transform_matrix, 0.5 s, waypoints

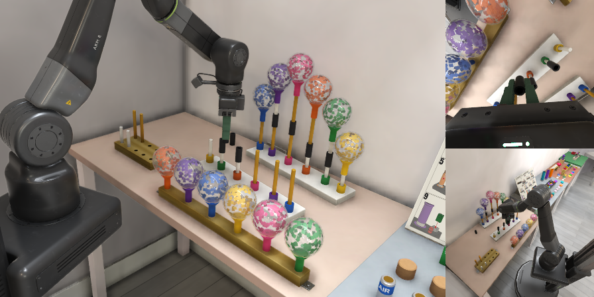R 485 -256 187, 0 1 -100, 92 38 0, 18. Base. Camera -518 -669 661, 83 35 -43, 41 -91 4
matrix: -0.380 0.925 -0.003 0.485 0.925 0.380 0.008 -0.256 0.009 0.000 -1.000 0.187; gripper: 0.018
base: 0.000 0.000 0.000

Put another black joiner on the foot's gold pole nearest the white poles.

matrix: -0.344 0.939 0.001 0.499 0.939 0.344 0.006 -0.350 0.005 0.003 -1.000 0.210; gripper: 0.000
